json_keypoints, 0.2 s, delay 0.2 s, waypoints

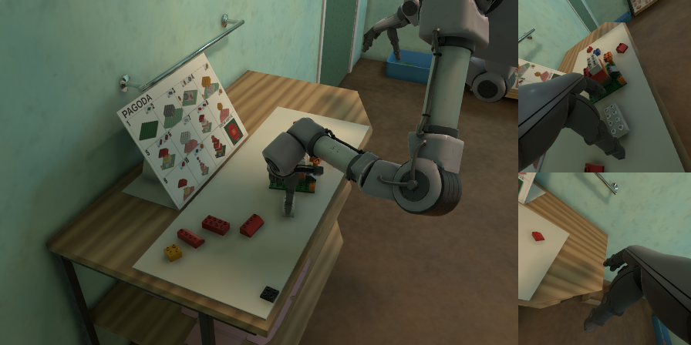R 401 -303 993, 1 -10 -100, 100 1 1, 96, tips 15 -12 123, 26 105 124, 5 106 125, -16 106 122, -40 102 103. L 309 313 819, 0 0 -100, -56 83 0, 96, tips 15 13 123, 26 -106 124, 5 -105 125, -11 -40 66, -27 -38 59. Base. Camera -239 1089 1583, 52 -62 -59, -77 -64 0
{"right": {"points": [399.8, -291.5, 1112.0, 342.9, -303.8, 992.1, 458.8, -302.6, 993.0], "thumb": [15.0, -12.1, 123.0], "index": [25.9, 105.5, 124.4], "middle": [5.0, 106.4, 125.3], "ring": [-16.1, 106.2, 121.7], "little": [-39.7, 102.0, 103.2]}, "left": {"points": [309.7, 313.4, 939.4, 276.4, 360.7, 819.3, 341.9, 264.9, 819.5], "thumb": [14.6, 12.8, 122.8], "index": [26.0, -105.8, 123.9], "middle": [5.0, -105.1, 125.3], "ring": [-11.3, -40.0, 65.7], "little": [-27.1, -37.6, 59.1]}, "base": [0.0, 0.0, 0.000]}

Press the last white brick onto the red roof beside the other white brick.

{"right": {"points": [400.6, -291.6, 1111.9, 343.1, -304.1, 992.3, 459.1, -302.4, 992.7], "thumb": [15.0, -12.0, 123.1], "index": [25.9, 105.4, 124.4], "ring": [-16.1, 106.2, 121.8]}, "left": {"points": [308.9, 312.7, 935.4, 278.4, 358.5, 815.4, 339.8, 267.1, 815.5], "thumb": [14.7, 5.5, 123.9], "index": [25.0, -95.7, 125.0], "middle": [5.0, -98.2, 125.3], "ring": [-11.5, -39.9, 64.9], "little": [-27.4, -37.6, 58.4]}, "base": [0.0, 0.1, 0.000]}
